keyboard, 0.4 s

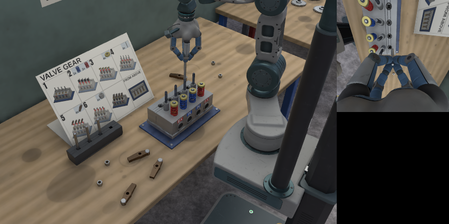R 59 751 1164, 0 100 0, -3 0 100, 6, tips 0 -13 157, 12 0 158, 0 12 158, -13 0 158. Base. Camera 996, -1 67 75, 100 1 0

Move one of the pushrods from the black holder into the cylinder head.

> d9 f17 s7 x6
